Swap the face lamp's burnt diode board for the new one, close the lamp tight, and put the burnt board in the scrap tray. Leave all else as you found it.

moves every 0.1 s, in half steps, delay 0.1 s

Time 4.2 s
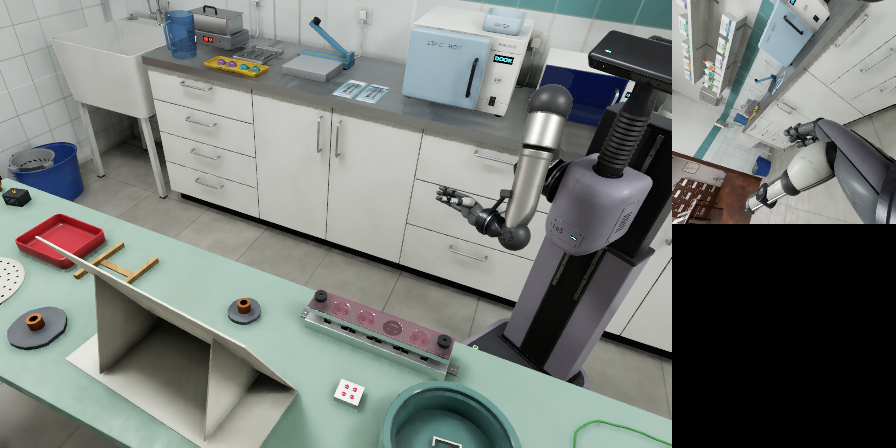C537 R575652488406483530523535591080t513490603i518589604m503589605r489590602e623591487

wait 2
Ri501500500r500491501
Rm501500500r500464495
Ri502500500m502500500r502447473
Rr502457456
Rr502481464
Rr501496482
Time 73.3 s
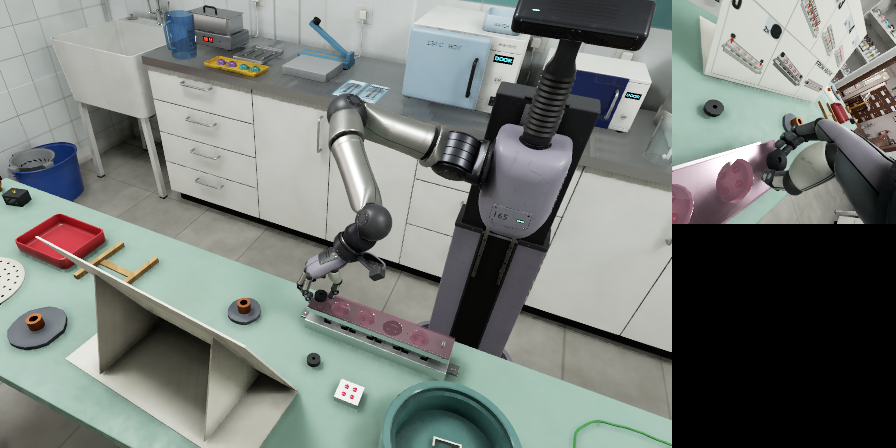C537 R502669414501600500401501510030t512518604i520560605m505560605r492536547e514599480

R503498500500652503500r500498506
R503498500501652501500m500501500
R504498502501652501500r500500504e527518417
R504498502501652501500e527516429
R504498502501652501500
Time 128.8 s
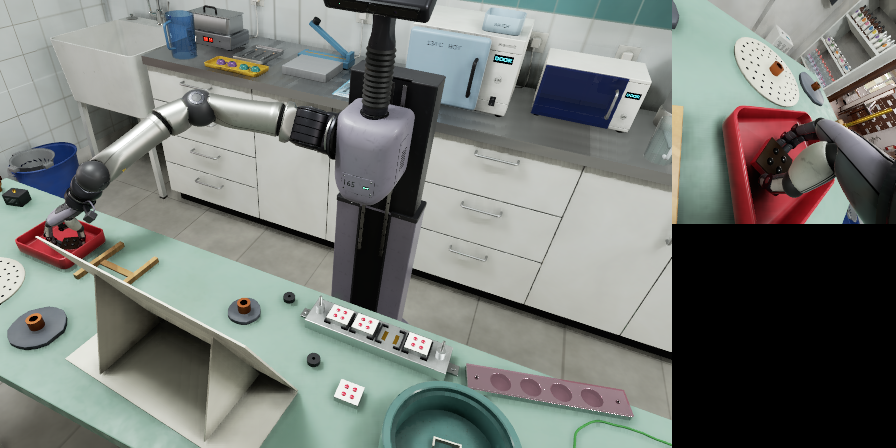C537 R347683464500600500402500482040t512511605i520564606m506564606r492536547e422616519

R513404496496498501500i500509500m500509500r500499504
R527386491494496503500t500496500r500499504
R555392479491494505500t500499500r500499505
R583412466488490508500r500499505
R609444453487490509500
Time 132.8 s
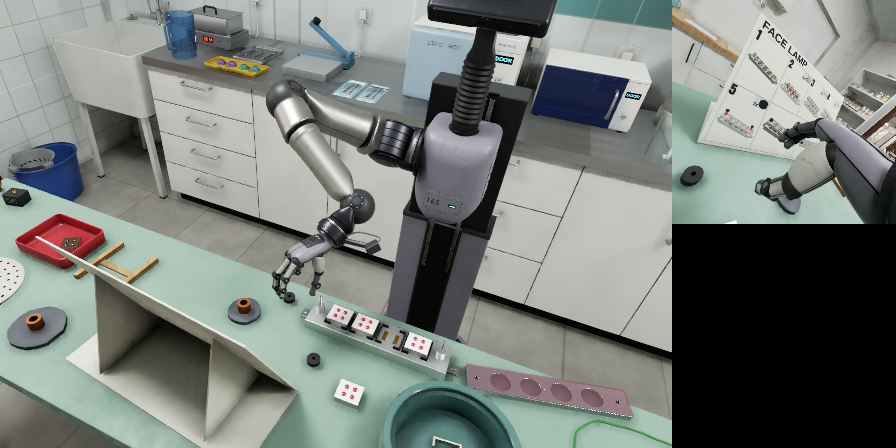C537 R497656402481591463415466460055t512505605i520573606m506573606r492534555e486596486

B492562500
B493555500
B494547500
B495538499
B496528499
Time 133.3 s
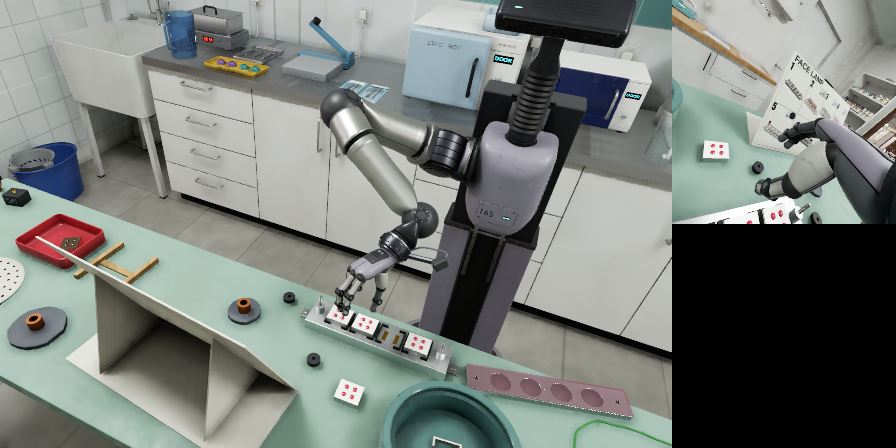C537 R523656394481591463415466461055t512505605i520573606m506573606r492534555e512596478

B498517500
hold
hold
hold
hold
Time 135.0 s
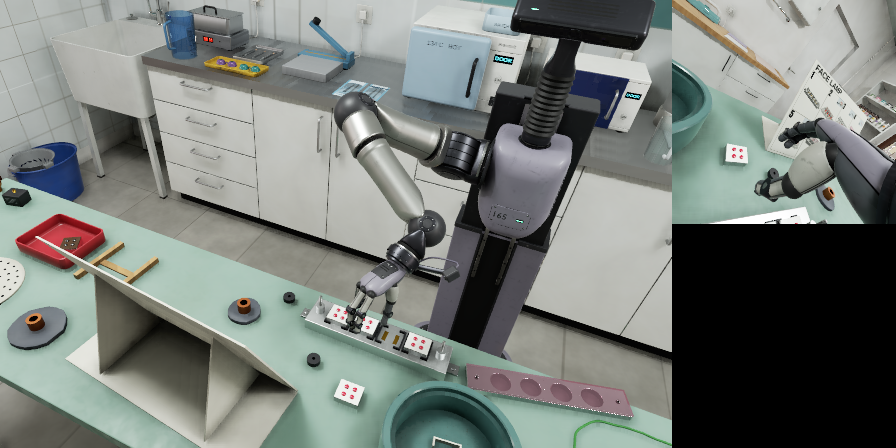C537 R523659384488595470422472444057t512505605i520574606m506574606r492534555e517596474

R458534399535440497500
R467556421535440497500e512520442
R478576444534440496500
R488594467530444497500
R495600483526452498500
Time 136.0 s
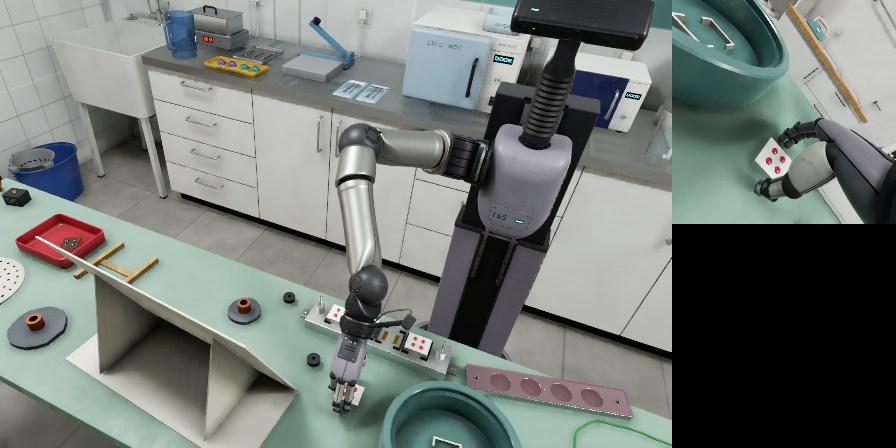C537 R516684369500600500464500407057t512505605i520574606m506574605r492534555e519605457

hold
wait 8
R503498500499502501500t500507500i500494500m500492500
R503498500499504501500t500511500i500490500m500488500
Ri500490500m500488500
R503498500501500501500t500510500i500489500m500489500
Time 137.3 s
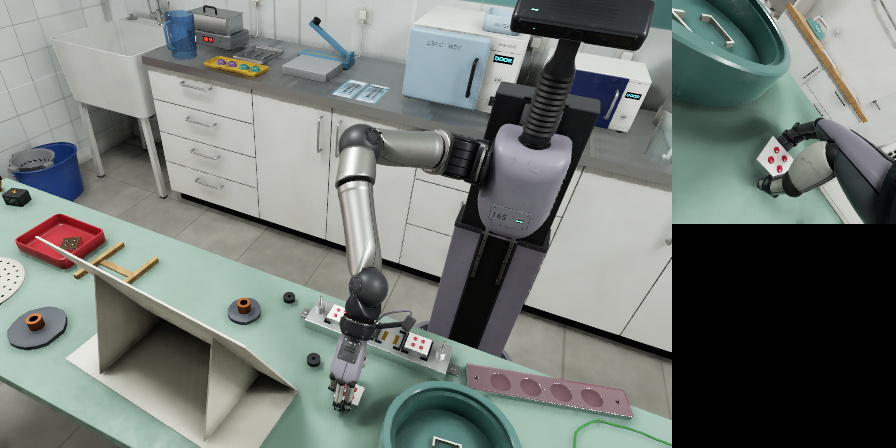C537 R517684369500600500462500407039t512513605i520565606m506564606r492534555e519605457

Rt500502500i500494500m500499500
R503494500t500500499i500498499m499498499
R503474500500500500500t501508499i499497499m499495498r500500499
R503448500t501515497i499494498m499492497r500500498
R503420500t501519496i499492498m500491497r500500497
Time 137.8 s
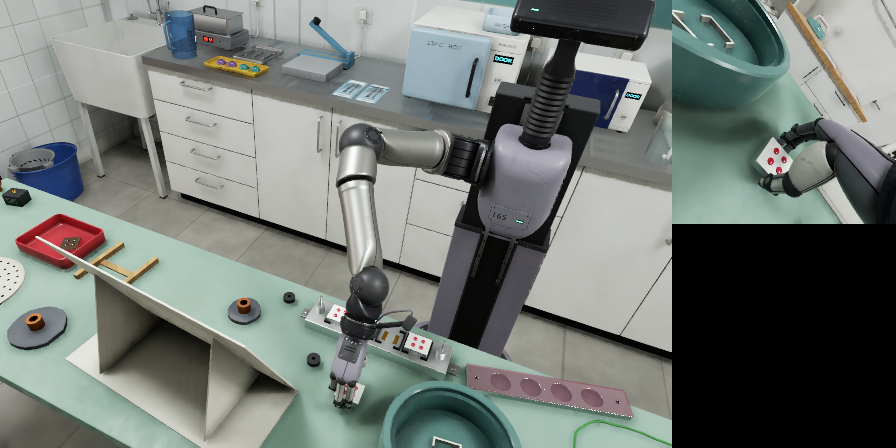C537 R517682369500600500463500407036t513513605i520562605m505561605r492534554e519604458

R504402504
R509394513t501518496i499491498r500500498
R520396525500502500500m500491498r500500498
R541420552r500500498
R557448578
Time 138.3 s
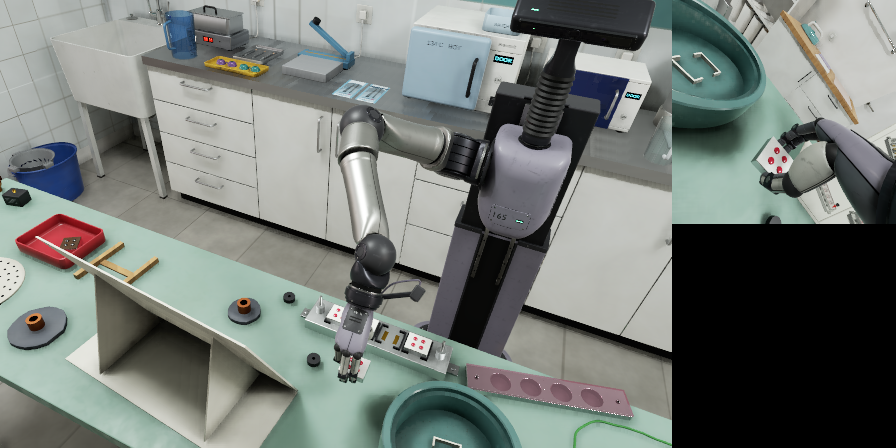C537 R519663372500600500462500408035t513514604i520561605m506561605r492534551e519596465

R569474597500502500500r500500498
R575490605500504500500e484488580
R577500606
R574510600501504499500r500501499
R558532580
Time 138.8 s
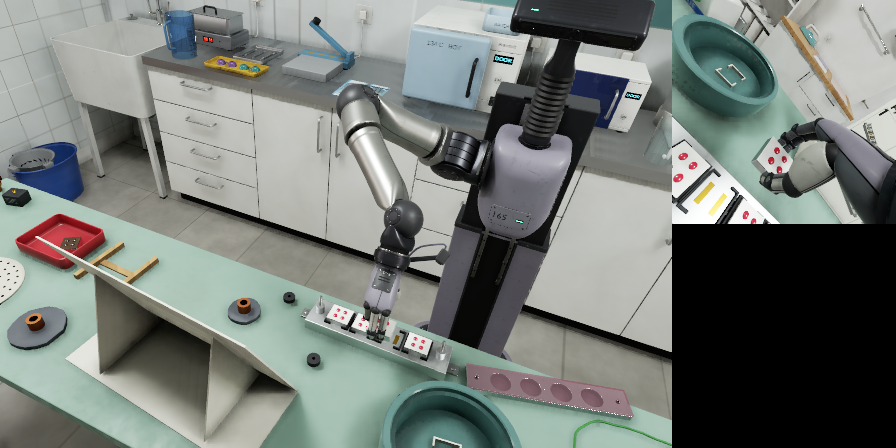C537 R533660392500600499460499408035t513514604i520561605m506561606r492534549e517593481

R541554552
R523568528r500501499
R511566512
R506546503
hold
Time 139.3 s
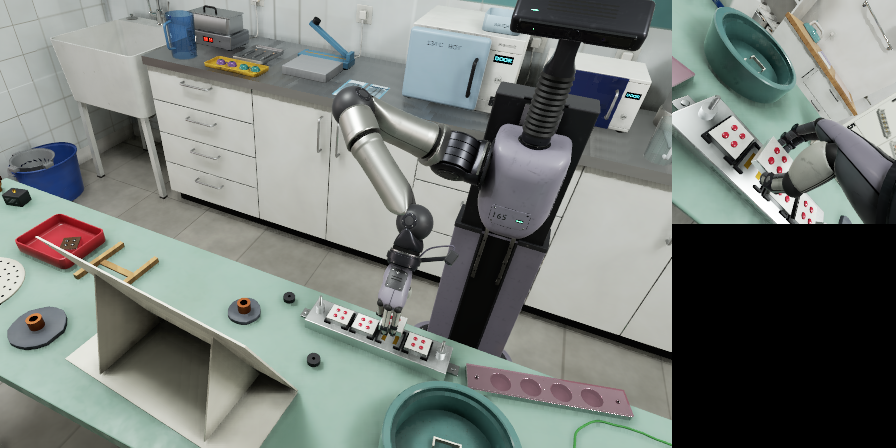C537 R538671398500600500459500409035t513514604i520561605m506561606r492535547e515596481

hold
hold
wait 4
R503508500500498500500
R501516499500494500500
R501522499
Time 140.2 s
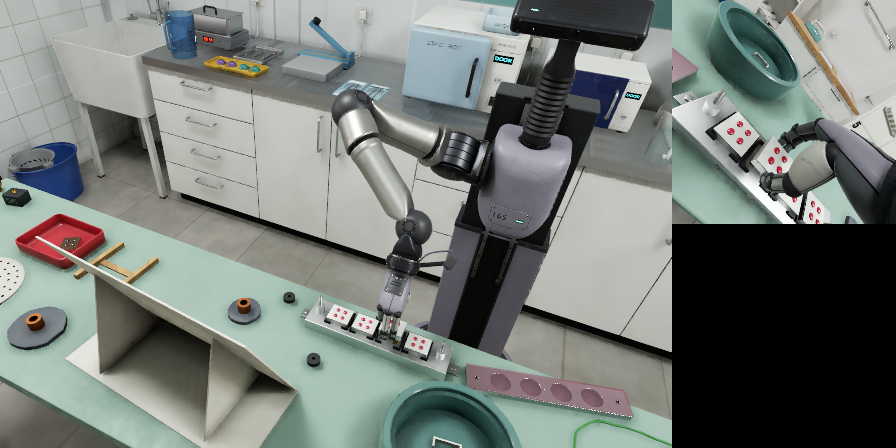C537 R538674398500600500460500408035t513514604i520561605m506561606r492535547e515597480

R500522500
R503518500
R503514500
R503510500
R500510500
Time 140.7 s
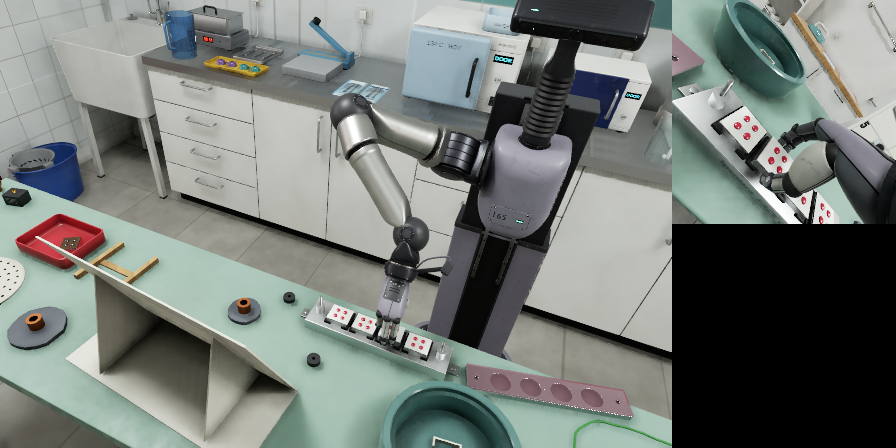C537 R538677398500600500462500408035t512514604i520561605m506561606r492535547e514598479

hold
Rt500517497i500491499m499490497r499501499
hold
R503500500
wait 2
Rt500509499i500496500m500495499
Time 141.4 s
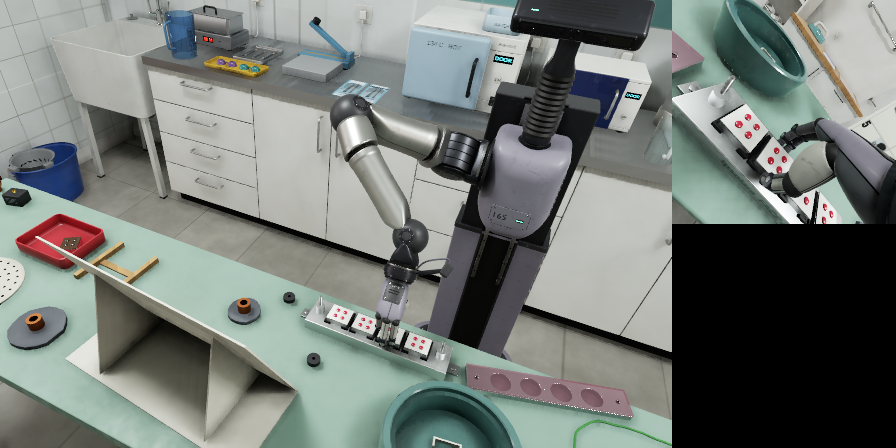C537 R538678398500600500462500408037t513513604i520562606m505562606r491536547e514599479

R503498500t500501500i500501500m500500501
Rt500499500i500502500m500502500
R503492500t500497500i500503500m500503500
R503468500t500496500i500503500m500503499e499492514
R507438499499498501500t500493500i500509500m500509500r500499502e503482524
R526410492492496500500i500509500m500509500r500499504
R551400488485492498500t500497500r500499504
R584418476480490496500m500502499r501499505
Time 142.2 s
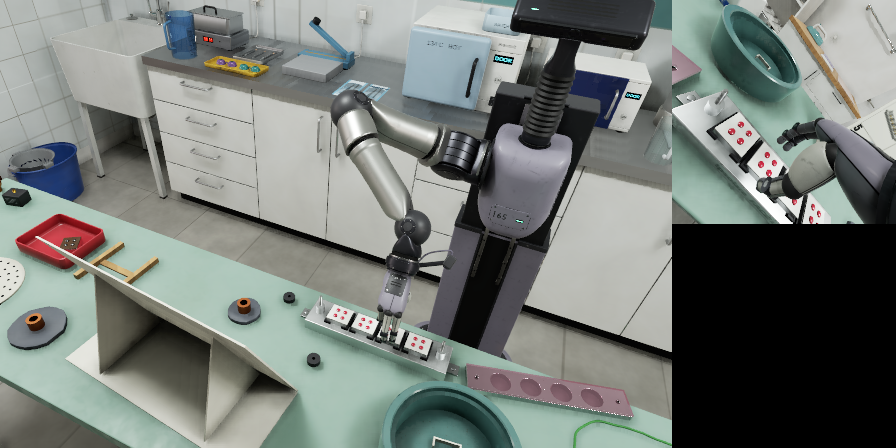C537 R539669398501600498463498407053t512506605i520572606m505572606r491535549e515595482

R612448467477490496500r501499504
R630476461477490496500r500499504
R639492458477490496500e537482405
R640498457477488496500e542490395
R642500458476488495500i500499499r500500501e549498391
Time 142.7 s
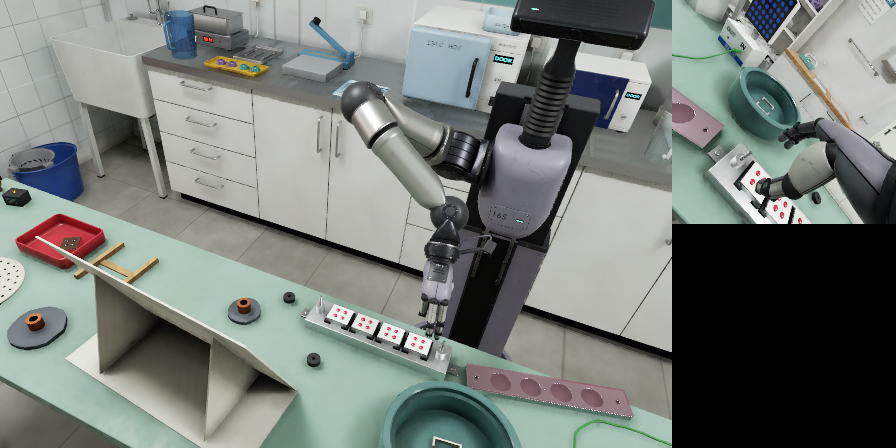C537 R561660390503599483469485406055t512506604i520573606m505573605r491534555e522589469

R642500458476488495500e559502390
R643502457476488495500e568506391
R643502457478488494500e576512394
R640500457478488494500e583516398
R633500461479490495500e583520410
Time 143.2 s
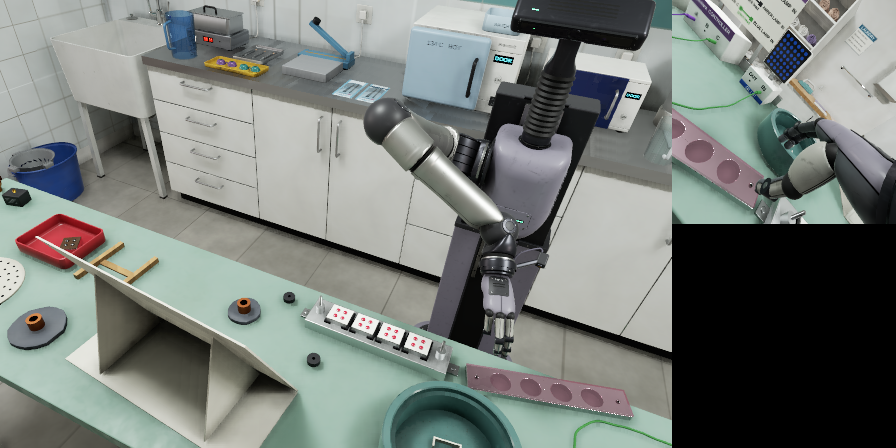C537 R589660381507595469476471407054t512506604i520572605m505573605r491534556e535590447

R619500466480492496500
R593500474485492498500
R566500483489494497500
R537498490493496498500
hold
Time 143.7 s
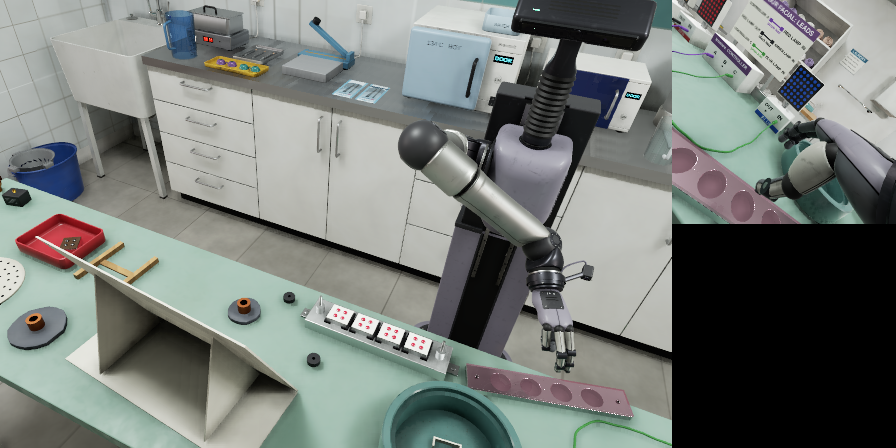C537 R609660374511590459480461410054t512506604i520572605m505573605r491534556e547593436

hold
hold
hold
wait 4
R501518499513500505500t500496500i500504500m500504500
R502538496527500508500t500493500i500508500m500507500
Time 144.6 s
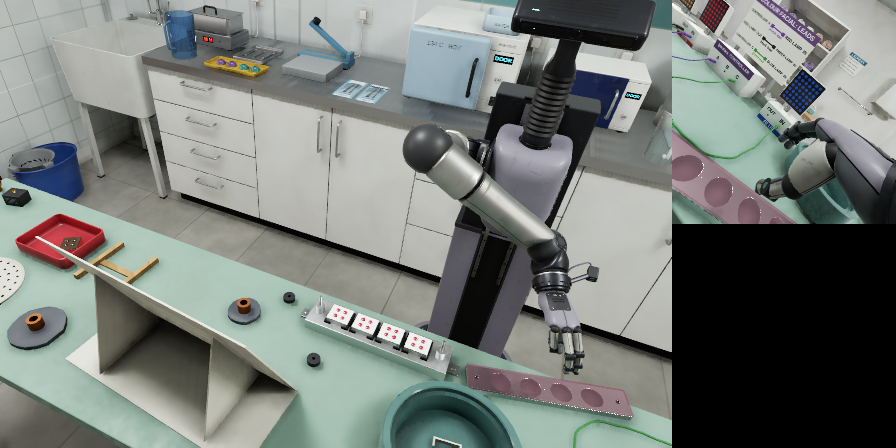C537 R610661374511591459480461410056t512505605i520573605m505573605r491534556e548593435

R503564494545500513500
R502582493556500516500e535518473
R503590494557500515500e538528467
R504590496550498513500e537538466
R503580497535498508500e528540471
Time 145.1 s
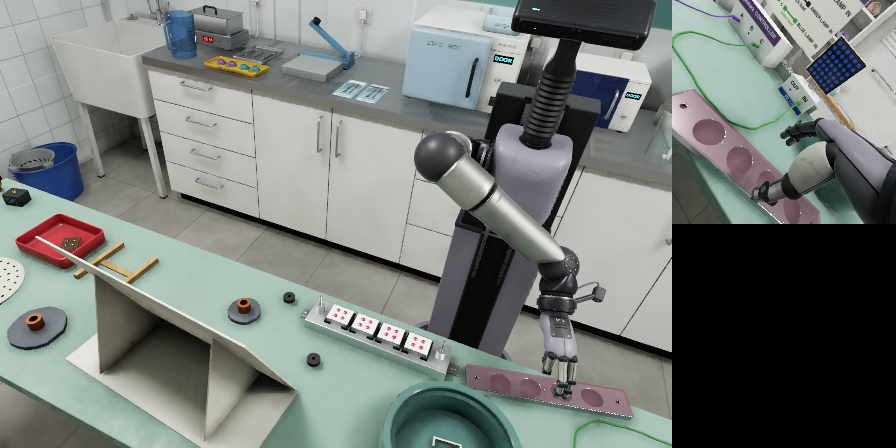C537 R610676373502600491482492402068t512499604i520580605m505579605r491534556e554597430

R503566500
R501542501508500503500
hold
hold
hold
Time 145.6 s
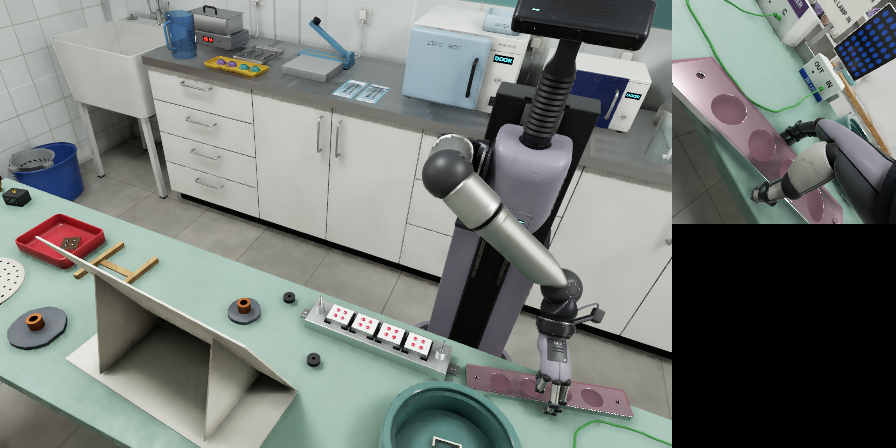C537 R610685374500600500483500401068t512499604i520580605m505579605r491534556e557601427

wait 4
Rt500508500i500490500m500491500
R500498500499502499500t500512500i500486500m500488500
Rt500512500i500486500m500488500
R500498500500500500500t500511500i500487500m500488500
Rt500503500i500499500m500499500
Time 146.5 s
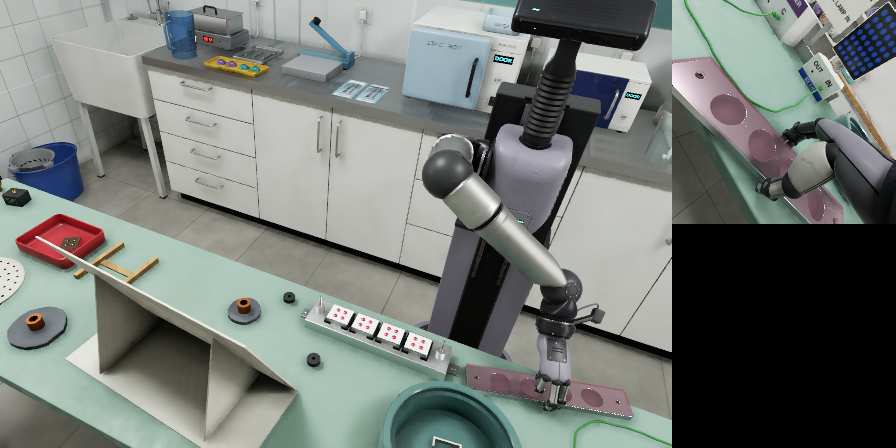C537 R610685373500600500482500402050t512506605i520568605m505569605r491534556e557601427

Rt501510500i499497500m500498499r500500498
R501490501t501518498i499494499m500496498
R501478501t501519498i499492499m500493498r500500497
R501452501t501519498i499490499m499492499
R501428501m499491498r500500498
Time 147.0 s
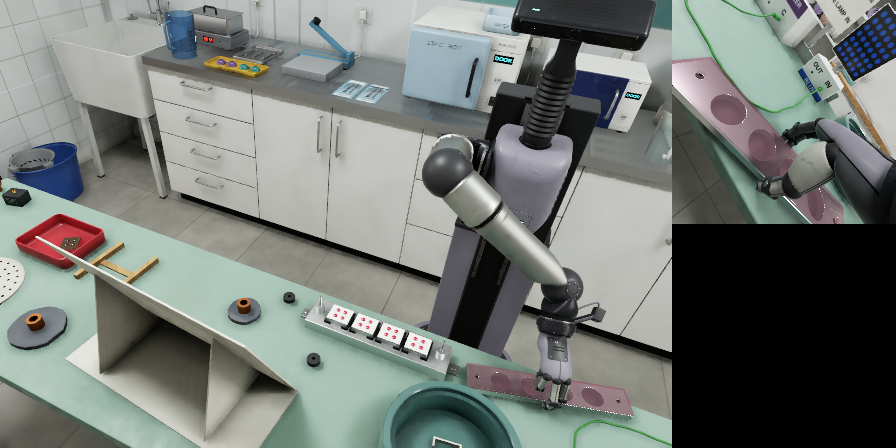C537 R610683373500600500483500401049t512508605i520569605m506570605r491534553e556600428

R501406501r500500498
R497396503r500500498
R478402509500502500500
R454418518500504500500m500491499r500501498
R424446527500506500500
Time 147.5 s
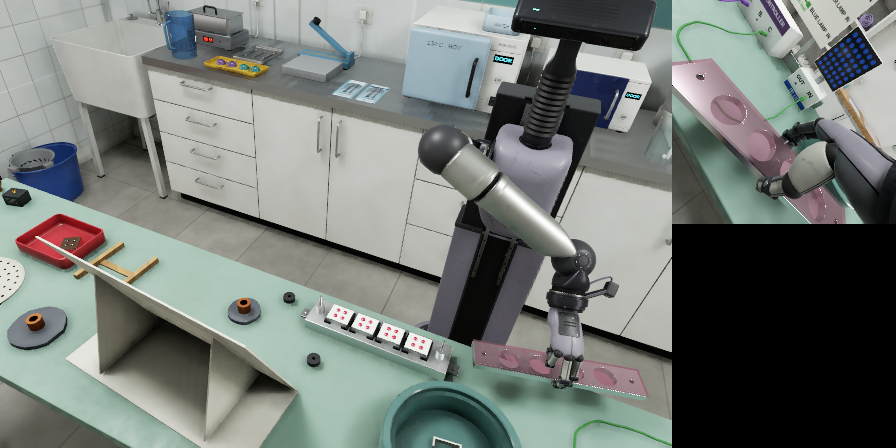C537 R606663375500600500482500402049t513508605i520569605m505569605r491535550e552590435

R403470533500508500500
R390488537500510500500r500501498e416494562
R387496540500512500500e414502566
R385498541500512500500
R385500541500510500500
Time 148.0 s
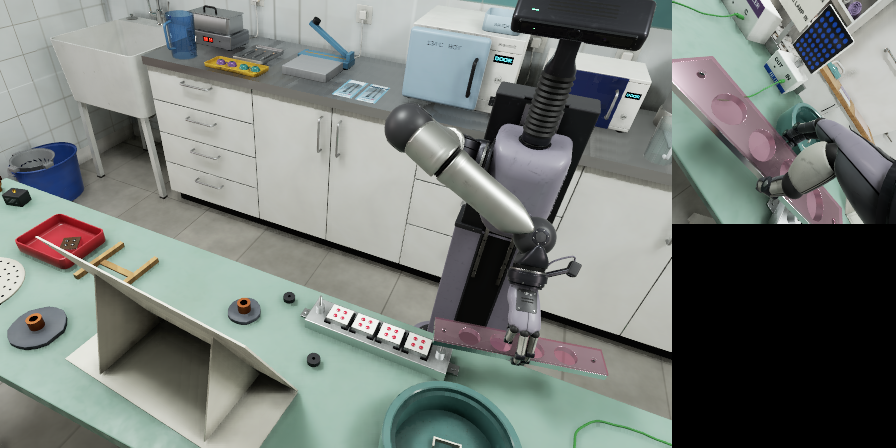C537 R586661382500600500476500403049t513508605i520569605m505569605r491536547e536588447

R385498541500510500500
R387498540501510501500
R388498541501512501500
R388498541501512501500
R387498540500512500500
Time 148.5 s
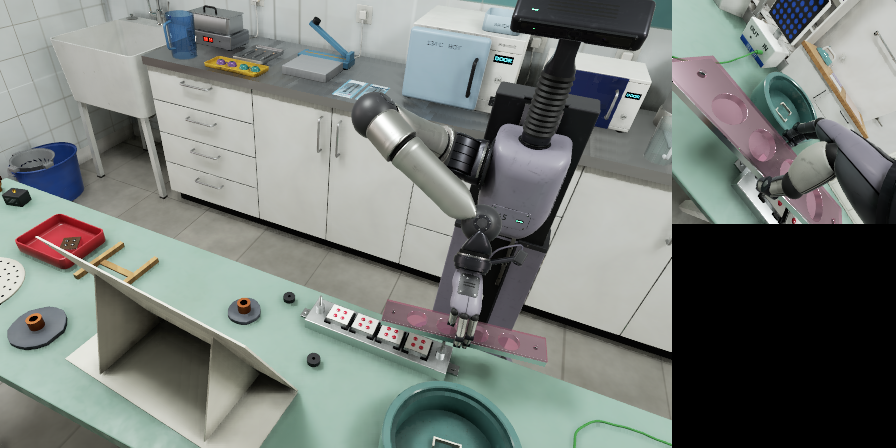C537 R563661390500600500469500405049t513508605i520569605m505569605r491536547e522591465

R385498541500510500500e447538599
R385498541500510500500e453544599
R388498541501510501500e458550596
R393498537500510503500
R403502533500510503500
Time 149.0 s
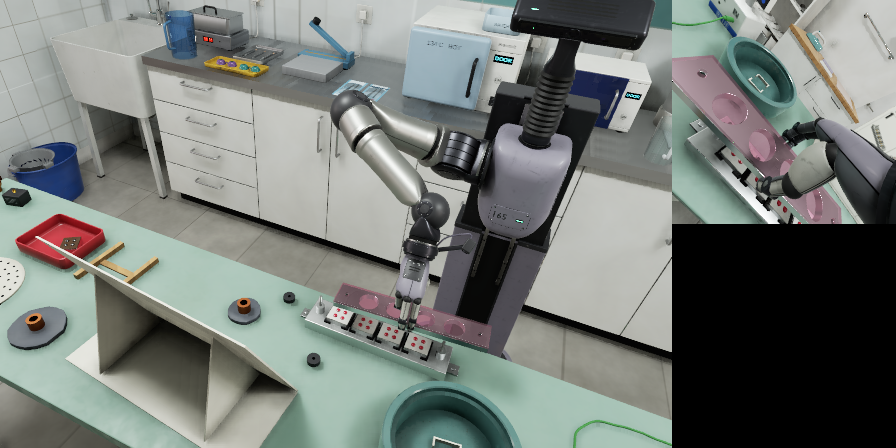C537 R541661398501600500462500407049t513508605i520569605m505569605r491536547e513599484

R430510524
R461520514
R487518507
hold
hold
